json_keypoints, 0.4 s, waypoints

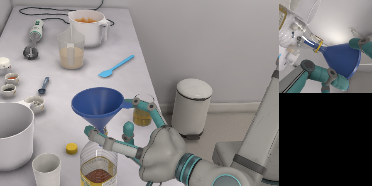R 510 103 279, 71 -70 -6, 7 -2 100, 95, tips 0 34 123, 59 34 180, -60 35 180. Camera 572 697 776, -16 -82 -55, -99 14 8
{"arm": {"points": [424.5, 186.9, 286.3, 505.7, 103.6, 221.6, 513.5, 101.6, 336.3], "thumb": [0.0, 33.9, 123.4], "index": [59.4, 34.5, 179.9], "middle": [-59.8, 34.8, 179.7]}}

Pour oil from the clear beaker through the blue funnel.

{"arm": {"points": [400.2, 211.3, 285.3, 481.1, 127.8, 220.3, 489.1, 125.8, 335.7], "thumb": [0.0, 33.8, 123.4], "index": [60.7, 34.4, 179.1], "middle": [-59.9, 35.1, 178.9]}}
